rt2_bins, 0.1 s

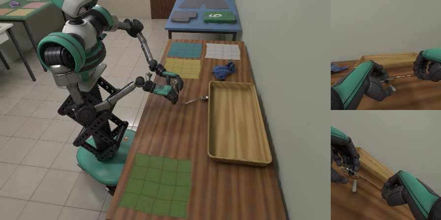R 519 -44 872, 49 -2 -87, 87 -4 49, 0, tips 16 43 122, 21 55 125, 4 55 123, -12 56 121, -27 54 109. L 518 73 865, 36 -62 -70, -92 -10 -38, 26, tips 15 -27 124, 21 -68 125, 4 -69 125, -12 -69 121, -28 -70 109. Base. Camera 657 -1034 1680, -14 74 -66, 99 16 -3

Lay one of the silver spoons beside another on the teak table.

0 128 128 128 128 128 128 255 128 128 128 128 128 128 128 128 128 128 128 128 128 128 128 128 128 128 128 128 128 199 128 121 126 128 132 127 128 130 127 128 129 128 128 128 128 128 128 128
